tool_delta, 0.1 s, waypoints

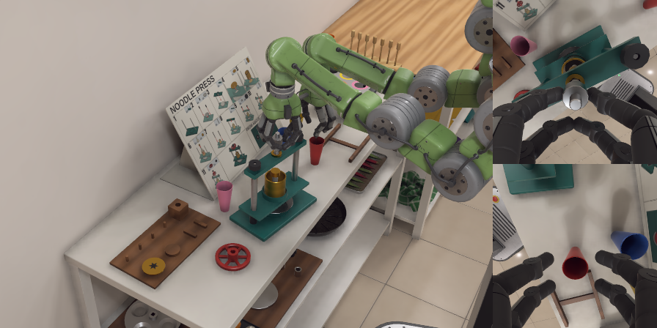R 205 1066 1539, 0 100 0, -68 0 73, 45, tips 18 -31 146, 18 31 147, -18 31 147, -18 -31 147. L 95 965 1318, 0 100 0, 95 0 31, 23, tips 19 19 147, 18 -19 146, -18 -7 143, -18 6 143. Base. Camera 1216, 1 62 79, 100 -1 0

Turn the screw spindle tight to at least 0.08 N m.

R499501500500501500499t500500500i500501500m500501500r500501500 L500500499500500500489t500497499i500504499m500501500r500499500 B500500500
